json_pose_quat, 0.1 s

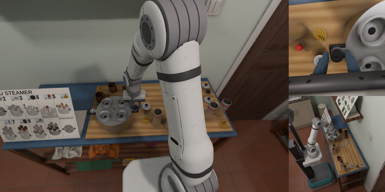R 451 150 123, 0 0 -100, 4 100 0, 36. Base. Camera 0 142 753, 64 -6 -77, -10 -100 0
{"arm": {"position": [0.451, 0.150, 0.123], "rotation": [0.000, -0.021, -1.000, 0.001], "gripper": 0.036}, "base": [0.000, 0.000, 0.000]}

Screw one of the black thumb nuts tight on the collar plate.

{"arm": {"rotation": [0.000, 0.071, -0.998, 0.001], "gripper": 0.014}}
